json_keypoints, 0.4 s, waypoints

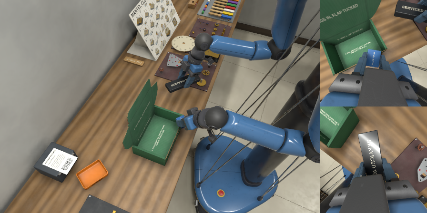R 378 -174 932, 28 17 -95, 52 -85 0, 50. L 377 68 953, 42 -42 -80, -80 -59 -11, 39. Base. Camera 445 617 1806, 3 -59 -81, -100 -7 1
{"right": {"points": [344.5, -193.9, 1045.1, 360.0, -144.1, 931.5, 396.5, -203.4, 931.8]}, "left": {"points": [326.6, 118.6, 1049.7, 353.4, 50.6, 950.2, 400.6, 85.2, 956.6]}, "base": [0.0, 0.0, 0.000]}

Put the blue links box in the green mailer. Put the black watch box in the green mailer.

{"right": {"points": [375.6, -112.5, 1045.7, 378.8, -61.1, 932.3, 427.0, -107.2, 932.4]}, "left": {"points": [300.2, 197.1, 1026.1, 347.8, 134.9, 930.9, 384.4, 177.5, 938.2]}, "base": [-0.1, 0.1, 0.000]}
